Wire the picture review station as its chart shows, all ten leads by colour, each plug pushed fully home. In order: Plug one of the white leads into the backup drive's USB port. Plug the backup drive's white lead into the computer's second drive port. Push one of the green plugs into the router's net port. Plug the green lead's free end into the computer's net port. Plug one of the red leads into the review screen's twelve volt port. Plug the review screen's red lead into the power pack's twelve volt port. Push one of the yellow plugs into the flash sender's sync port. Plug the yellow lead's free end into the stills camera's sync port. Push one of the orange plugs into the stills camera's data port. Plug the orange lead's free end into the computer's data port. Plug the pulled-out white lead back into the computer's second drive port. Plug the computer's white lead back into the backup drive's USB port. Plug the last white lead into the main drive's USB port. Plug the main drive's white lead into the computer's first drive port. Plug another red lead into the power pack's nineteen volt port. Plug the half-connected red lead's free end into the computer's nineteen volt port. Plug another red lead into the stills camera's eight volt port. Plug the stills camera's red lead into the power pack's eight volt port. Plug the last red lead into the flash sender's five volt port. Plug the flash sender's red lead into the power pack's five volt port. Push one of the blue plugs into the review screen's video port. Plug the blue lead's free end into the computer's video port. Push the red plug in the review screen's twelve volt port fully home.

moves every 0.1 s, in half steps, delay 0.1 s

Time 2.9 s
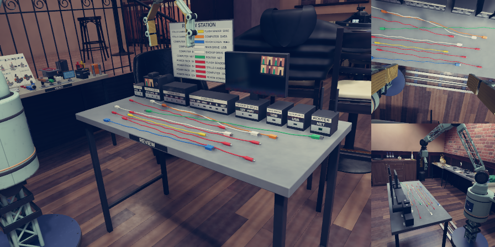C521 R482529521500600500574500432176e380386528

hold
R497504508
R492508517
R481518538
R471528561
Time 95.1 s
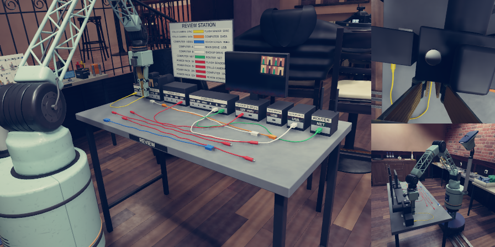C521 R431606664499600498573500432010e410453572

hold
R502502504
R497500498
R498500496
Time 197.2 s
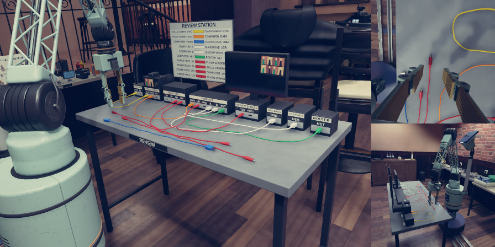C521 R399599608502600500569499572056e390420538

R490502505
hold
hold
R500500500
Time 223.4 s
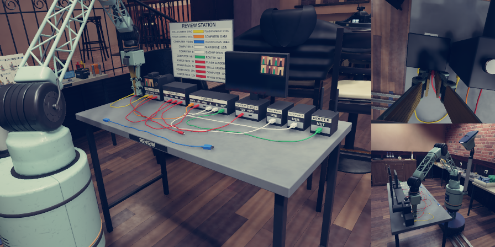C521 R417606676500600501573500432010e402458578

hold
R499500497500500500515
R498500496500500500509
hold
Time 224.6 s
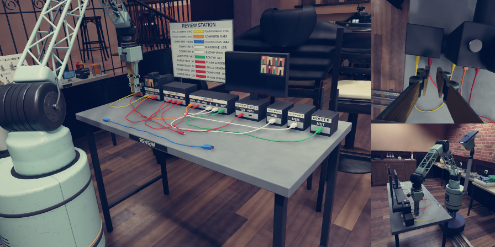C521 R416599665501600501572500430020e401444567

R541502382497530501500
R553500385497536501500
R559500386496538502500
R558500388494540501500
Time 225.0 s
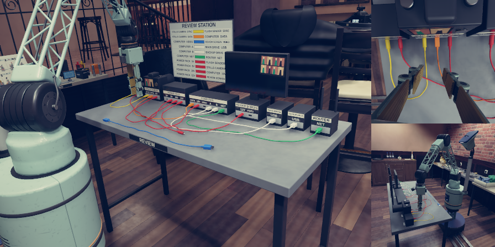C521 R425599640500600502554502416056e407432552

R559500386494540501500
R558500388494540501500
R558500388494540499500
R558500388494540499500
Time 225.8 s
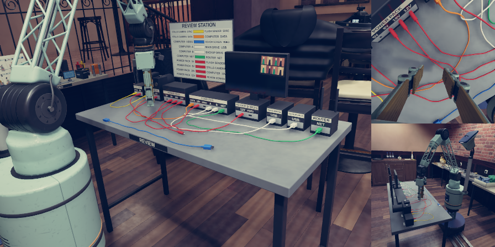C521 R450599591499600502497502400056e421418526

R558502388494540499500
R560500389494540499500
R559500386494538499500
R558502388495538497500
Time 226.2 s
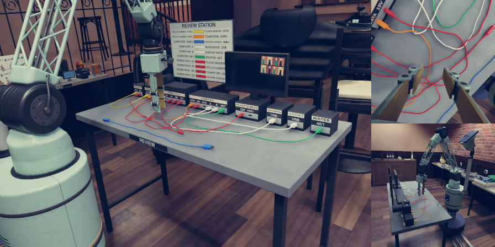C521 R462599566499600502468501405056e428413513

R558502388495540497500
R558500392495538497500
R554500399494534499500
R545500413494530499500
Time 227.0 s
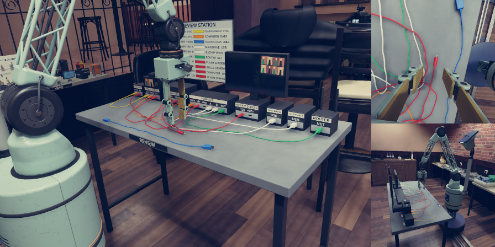C521 R481599529499600502430501429056e439410493

hold
hold
R500500500
R501500498498502499500
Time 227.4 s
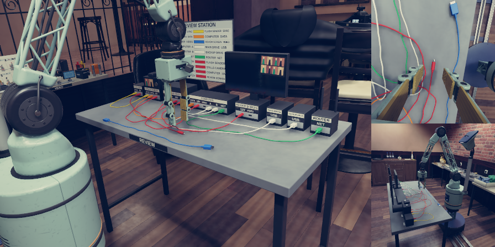C521 R482599527500600500429500430056e439410494

hold
hold
R499514502500500500464
R501528503
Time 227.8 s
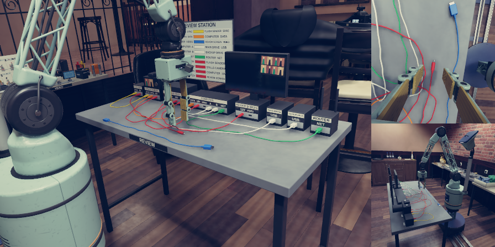C521 R482599527500600500428500430056e440411494

R502542501
R500546500
R500540500
R502524501
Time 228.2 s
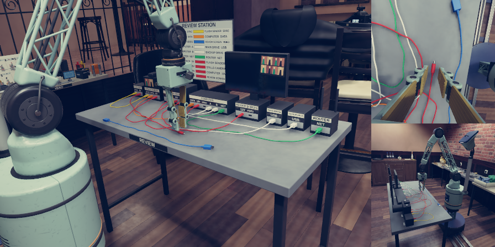C521 R483609528500600500428500430020e447416500

R500510500
hold
hold
hold
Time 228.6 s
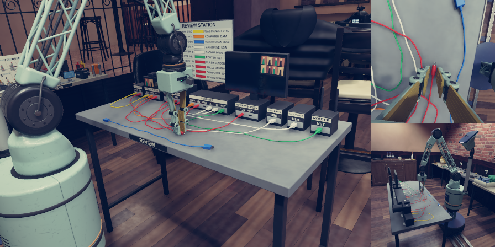C521 R483611528500600500428500430020e448417501

R500500500500500500481
hold
hold
hold
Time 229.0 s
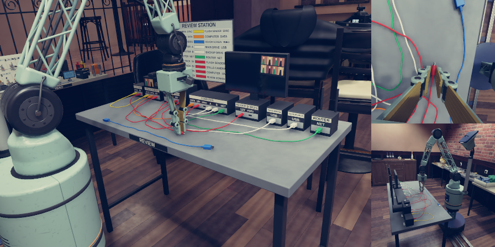C521 R483611528500600500428500430011e448417501

hold
hold
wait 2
R498486499
R499470502500498500500
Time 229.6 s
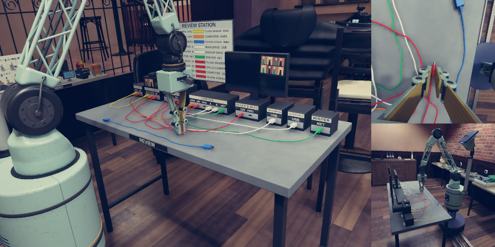C521 R483610528500600500428500430011e447416500

R495448516500490500500
R491438537499478502500
R481454568499456502500
R473484596499438502500
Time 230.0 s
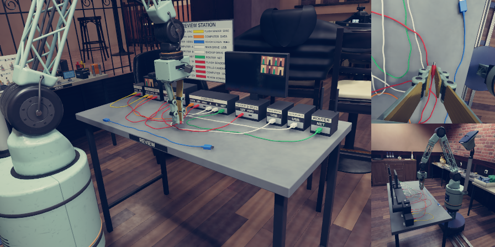C521 R480598535501600500442500419011e437411498

R468502612499430502500
R467504614503428502500
R468504615505426503500
R468504612505428503500
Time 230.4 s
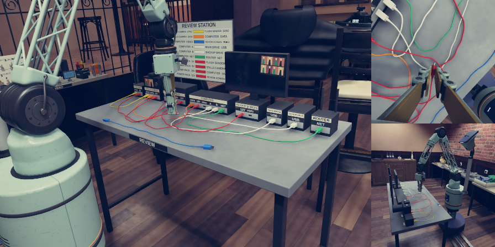C521 R474599559501600497492498400011e433415512

R467502614505428503500
R467502614505428503500
R467502614505428503500
R468502612505430503500
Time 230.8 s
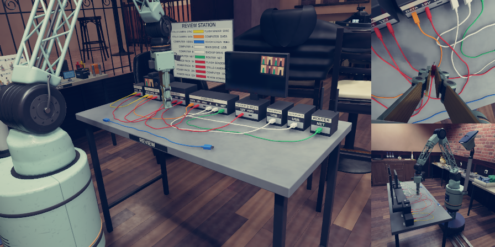C521 R466599584501600498545498411011e429420525

R468504612505440503500
R468504615503456502500
R469504613504474500500
R472506610504488500500
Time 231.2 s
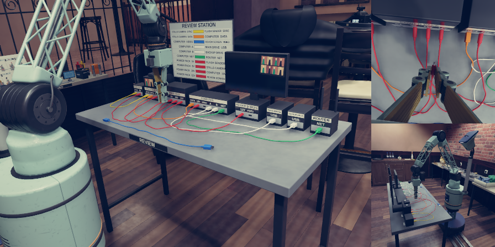C521 R460599608500600497572498431011e425427539

R477514604
R484520596
R495526579
R501526562
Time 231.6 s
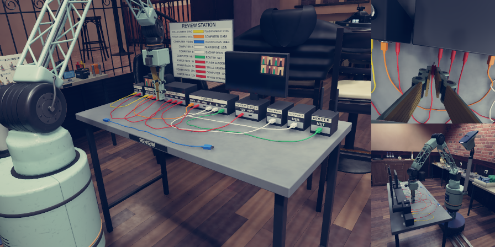C521 R456603628500600497573498432011e424436551

R506524539
R508518521
R506510509
hold
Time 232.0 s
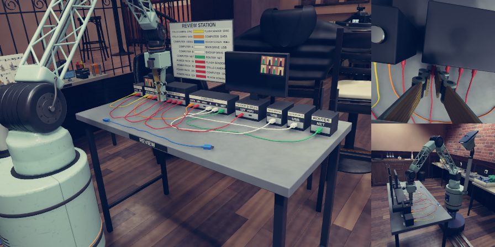C521 R457606634500600499573499432011e425440555

hold
hold
R505500503
R507500507
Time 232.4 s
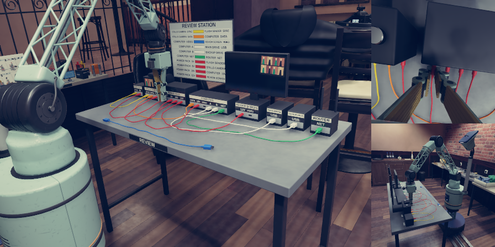C521 R458606634500600500573500432011e425440555

R511500509
R510500511
R511500509
R510500511
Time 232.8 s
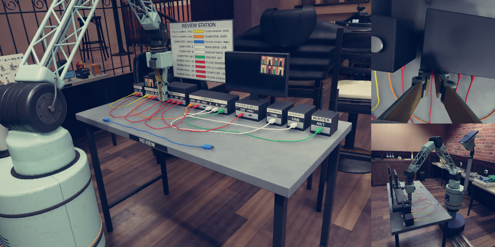C521 R459606636499600499573500432011e426442556

R513500513
R514500516
hold
hold
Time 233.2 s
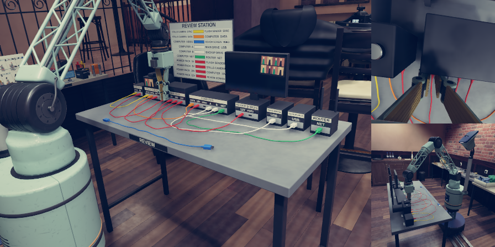C521 R460606637498600498573500432011e427443557

R503502502
R498502496504500498500
R498500496
hold
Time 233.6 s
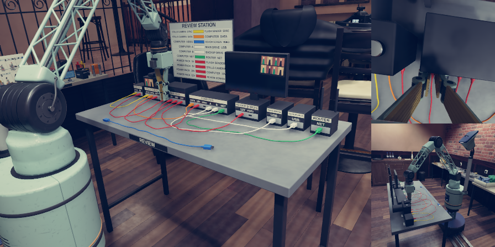C521 R460606636500600501573501432011e427441556

hold
R498500496498500499514
R498500496500500500508
hold
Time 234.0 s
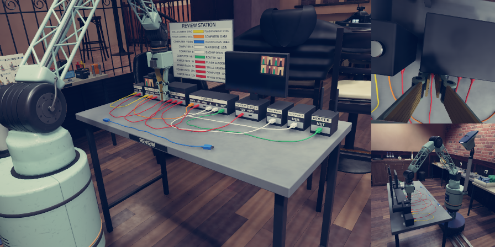C521 R460606636500600500573500432016e427441556

hold
R500492500
R499480497
R497468479
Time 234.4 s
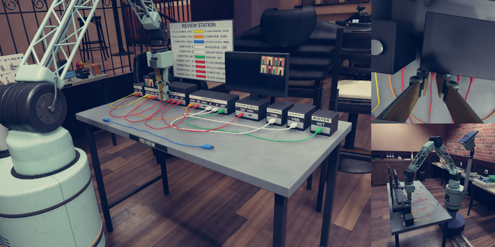C521 R460604636500600500573500432019e426440555

R491464450
R495470417500504500537
R507484391500512500500
R523498377497520501500
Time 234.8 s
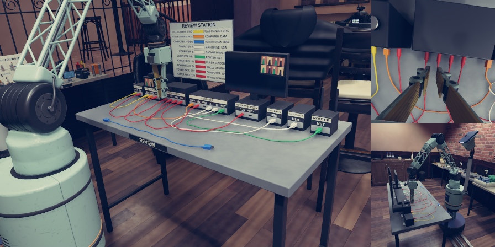C521 R459599619500600501570501429023e425430543

R535502376497526501500
R544500377497530501500
R546500378496532502500
R546500378494532501500
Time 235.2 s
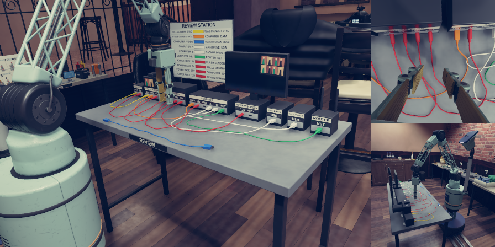C521 R468599593500600502554502416056e430422528

R548502379496532500500
R546500378496532500500
R546500378494532499500
R546500378494530499500
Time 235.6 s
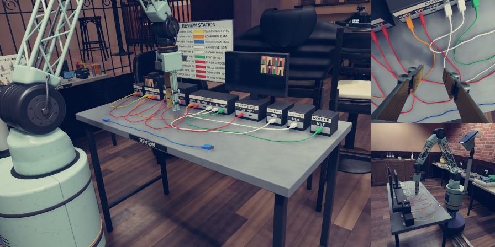C521 R478599566500600502532502405056e436416514

R548502379494530499500
R546502378493532500500
R547502380494532499500
R548500379494532499500
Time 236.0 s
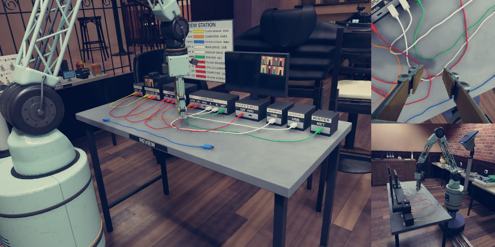C521 R488599540500600502509502400056e441413499

R546502378494532499500
R546502378494532499500
R546500378494532499500
R544500384494530499500
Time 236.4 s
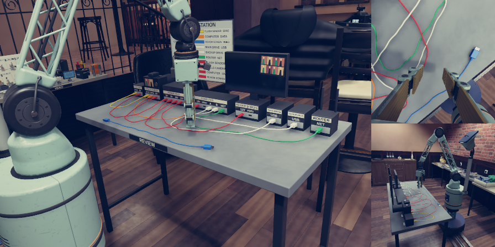C521 R497599514499600503485503401056e447411485

R542500392494528499500
R535502406494524499500
R529502424494518499500
R521502447492514497500
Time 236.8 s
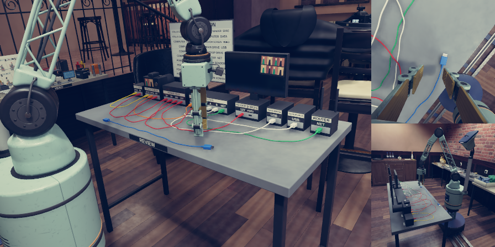C521 R505599493499600503468503405056e452411473

R514500466494508499500
R509500482494504499500
hold
hold
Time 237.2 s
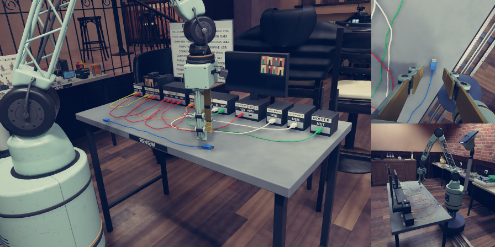C521 R507599489500600501464501407056e452411471

hold
hold
R500514500500500500473
R500528500
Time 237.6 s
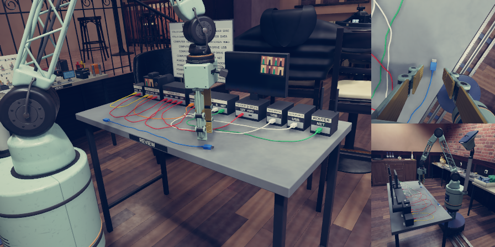C521 R506600489500600500464500407056e453412472

R503542499
R501546498
R502540501
R500524500
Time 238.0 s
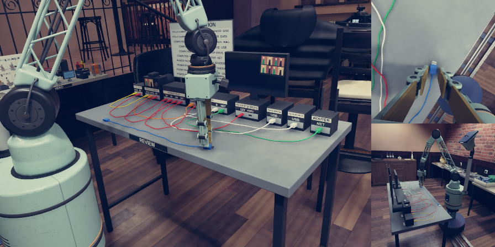C521 R507610489500600500464500407029e462417475

R500510500
hold
hold
R500500500500500500471
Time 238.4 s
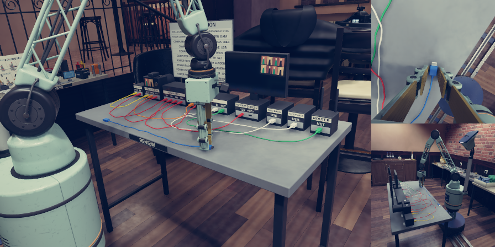C521 R507611489500600500464500407029e463417475

hold
hold
hold
hold
hold
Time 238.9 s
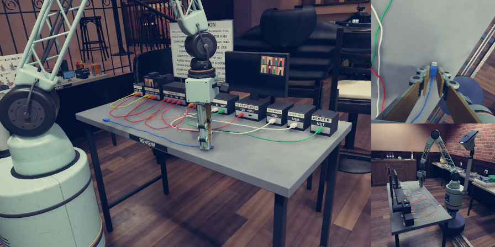C521 R507611489500600500464500407019e463417475

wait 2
R500486500
R502470501500498500500
R509448513500490500500
R524438529499480502500
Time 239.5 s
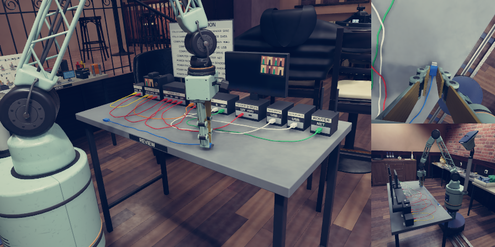C521 R507606489500600500466501406019e457414474

R546456555499462502500
R567486577499446502500
R577504588500438500500
R578502591503438499500
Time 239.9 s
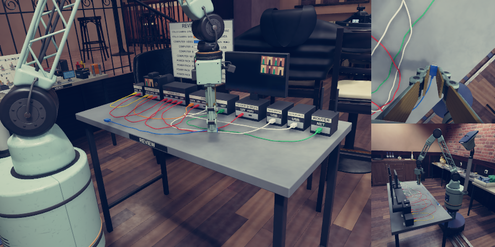C521 R518599502499600498497498400019e460417481

R578502591504438498500
R576504590504436498500
R577504588505436496500
R577506588505440496500
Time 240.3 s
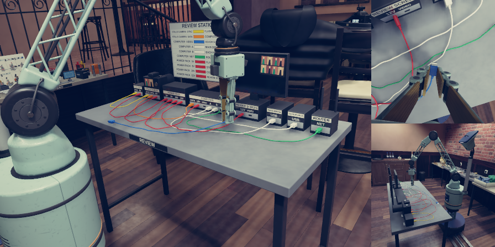C521 R534599521498600498544499410019e469425492

R570512584504448498500
R565518576504460498500
R553524562505476496500
R540530546
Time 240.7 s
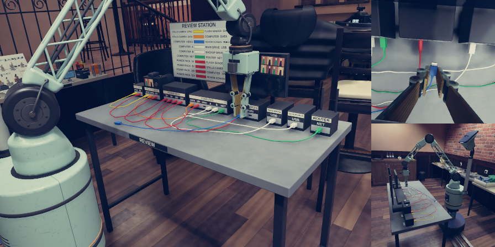C521 R549601538498600498572500430019e478435501

R525528528
R514520516
R506510506
hold
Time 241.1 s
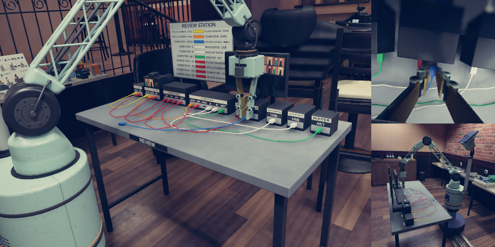C521 R554607544499600499573500432019e481439504

hold
hold
R504498505
R505498510
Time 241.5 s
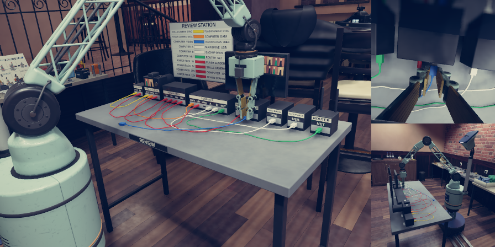C521 R554607544500600500573500432019e481439504

R507500511
R510500511
R510500511
R511500512501498498500
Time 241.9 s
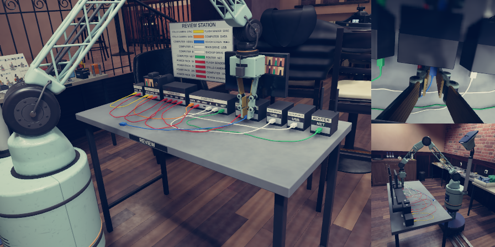C521 R555606546499600499573500432019e482440505

R513500513
R515500514
R511500512
hold
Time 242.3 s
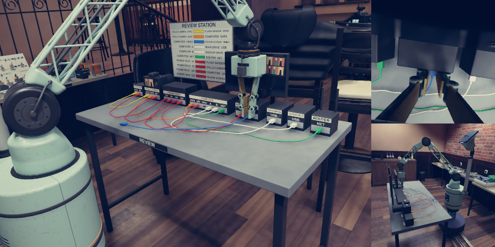C521 R557606547498600499573500432019e483441506

hold
R505500503
R499500497
R498500496
